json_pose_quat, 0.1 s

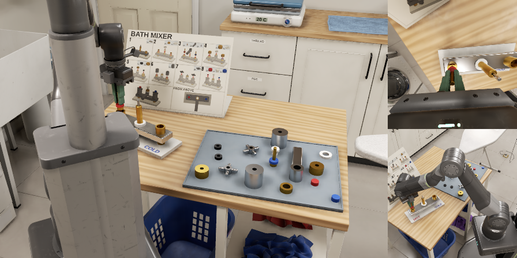R 571 -225 123, 0 0 -100, -88 -48 0, 9. Base. Camera -660 67 737, 78 -36 -51, -42 -91 0
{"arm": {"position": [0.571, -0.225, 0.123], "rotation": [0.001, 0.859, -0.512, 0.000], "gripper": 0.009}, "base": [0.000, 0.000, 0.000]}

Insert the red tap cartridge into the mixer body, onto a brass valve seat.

{"arm": {"position": [0.571, -0.226, 0.119], "gripper": 0.000}}
